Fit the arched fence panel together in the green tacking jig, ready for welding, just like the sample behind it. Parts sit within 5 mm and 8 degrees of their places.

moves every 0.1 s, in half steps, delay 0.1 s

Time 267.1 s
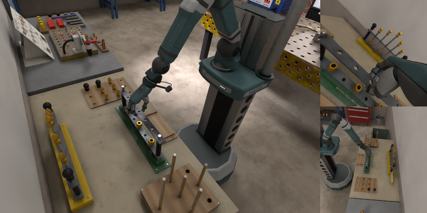C544 R483669418499600500415500448024t515526624i523565625m505565625e550545463

R502508501
R500502500
hold
hold
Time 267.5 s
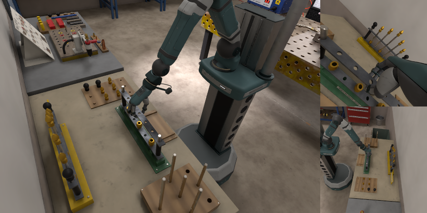C544 R483670418499600500415500448024t515526624i523565625m505565625e549545462

R500502500t501514496i499492498m500493497
Rt500501500i500500501m500499500
Rt500498500i500502500m500502500
Rt500497500i500504500m500504500
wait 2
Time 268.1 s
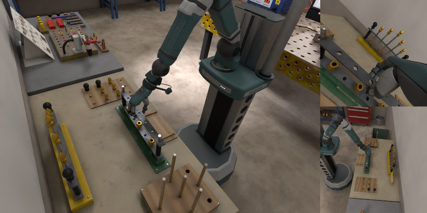C544 R483670418499600500415500448030t515523624i523568626m506568625e549545462

R500488500t500501500m500501500
R500464500
R504438493500498500500
R513418480500494500500m501500500
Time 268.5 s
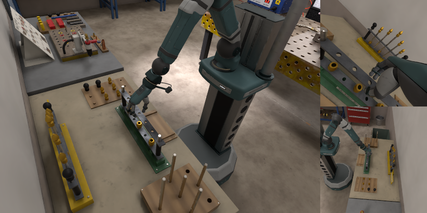C544 R483665418499600500415500448031t515523624i523569626m506569625e554542464

R523416458500490500500t500501501
R535428437500484500500
R543450419501480498500t500501500
R550466406501478498500
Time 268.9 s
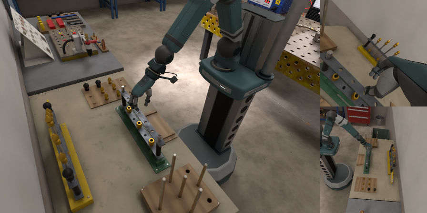C544 R490648406499600500421500439030t515524625i523569626m507569625e563538466

R555478400498478499500
R559484398498476499500
R560486396500476500500
R558488395500478500500
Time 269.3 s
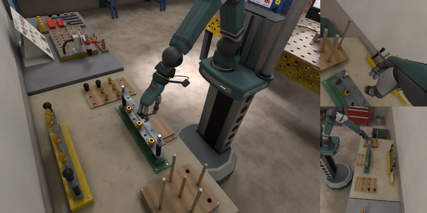C544 R499644388499600501431500428030t515524624i523569626m507569625e566539460

R558486395498480499500
R560488396498480499500
R560486396498480499500
R559488398500480500500
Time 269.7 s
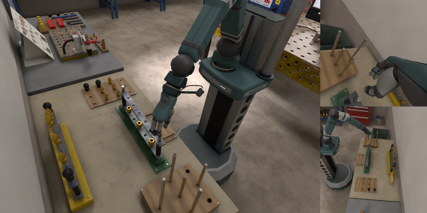C544 R512641364500600500445500417030t515524624i523569626m507569625e567542452

R559490398500482500500
R559494398498482499500
R554510406498484499500
R545534422498488499500
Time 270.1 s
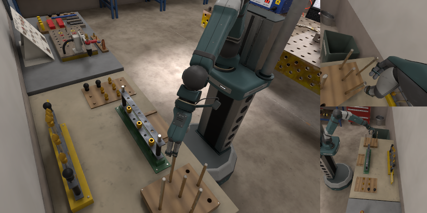C544 R522640345500600501455500411030t515524624i523569626m507569625e567548441

R534550443498492499500
R520554468
R510540485497498501500
R505520496
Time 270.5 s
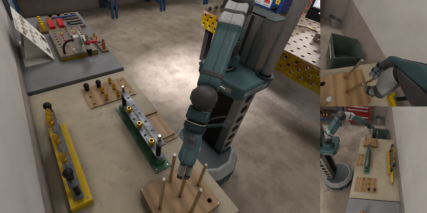C544 R528650335500600500459501409030t515524624i523569626m507569625e567554433

hold
R500500500500500500500
hold
hold
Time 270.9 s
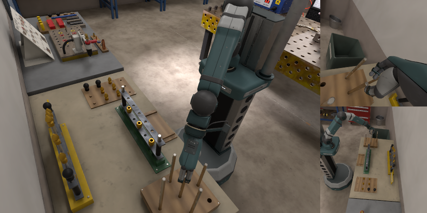C544 R528651334500600500460500408030t515524624i523569626m507569625e567554433

R499514502t500505500i500494500m500495500
R499532502
R499552502i500493500m500495500
R497560501t500504500i500493500m500494500
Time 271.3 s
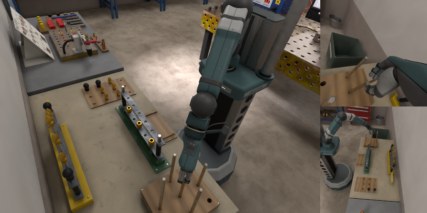C544 R528655335500600500460500408021t515528624i523564626m507565625e566557430

R499556502t500504500i500493500m500495500
R499542502t500504500i500493499m500494500
R500522500t500504500i500493499m500494500
Rt500504500i500494500m500494500
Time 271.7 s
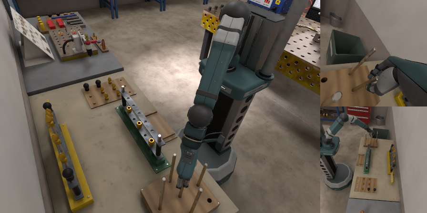C544 R528666335500600500460500408010t515532624i524556626m507559626e564561427

Rt500504500i500495500m500494500
Rt500501500i500499500m500499500
Rt500505498i499498498m500498498
Rt501509497i499497498m499497497
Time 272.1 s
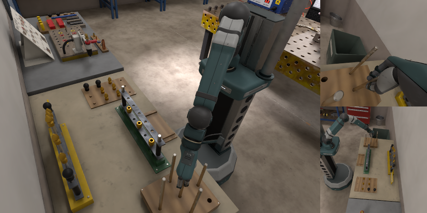C544 R528666335500600500460500408006t515533625i524553626m507555626e564561427

hold
Rt501508498m499495498
hold
R500496500i499496499
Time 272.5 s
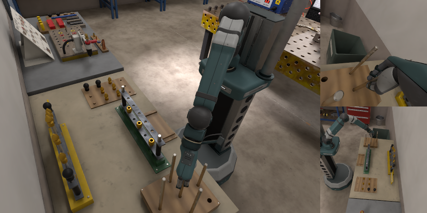C544 R528666335500600500460500408003t515535624i524552625m506555625e564561427

R500482500
R500468500
R501460503
R501462503
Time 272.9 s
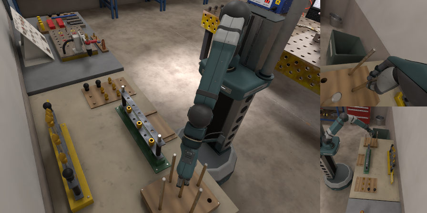C544 R528661335500600500460500408003t515535624i524552625m506555625e565558429

R500476500
hold
hold
hold
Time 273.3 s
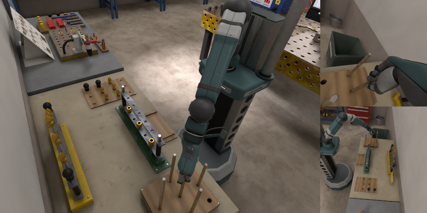C544 R528658335500600500460500408003t515535624i524552625m506555625e565557430

hold
hold
hold
Rt500508498
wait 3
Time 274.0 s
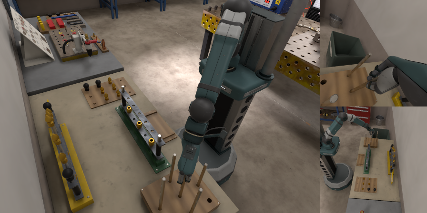C544 R528658335500600500460500408003t515535624i524552625m506555625e565557430

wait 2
R499486502499500502500
R499472502496500503500
R497448501495500502500
R495428502495502502500
R480414503496504503500
